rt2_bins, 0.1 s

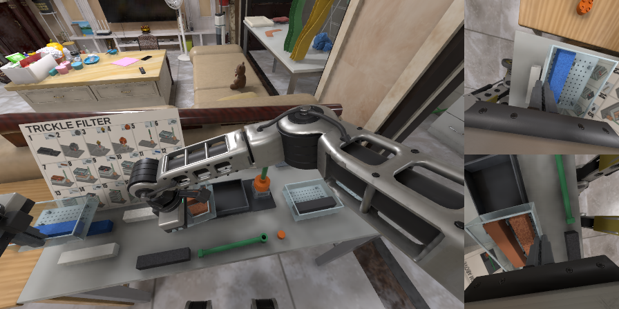R 313 113 840, 3 -18 -98, -99 -16 0, 3. L 255 450 881, 0 0 -100, 99 15 0, 3. Base. Camera 119 -2 1313, 67 -2 -74, -3 -100 0

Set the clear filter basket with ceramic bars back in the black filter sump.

0 128 127 131 128 128 128 255 128 128 128 128 128 128 255 128 128 128
